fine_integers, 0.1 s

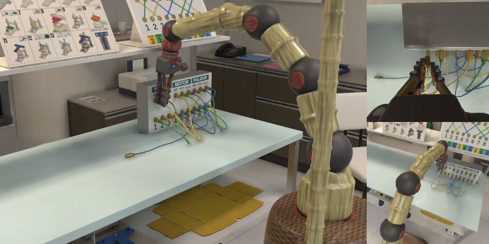R 761 -79 966, 19 0 -98, -3 -100 -1, 13. Base. Camera -499 1280 1467, 62 -73 -30, -76 -65 0
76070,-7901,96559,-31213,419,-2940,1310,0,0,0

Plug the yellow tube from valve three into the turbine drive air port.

76291,-7912,96624,-31209,392,-2973,38,-3,1,1
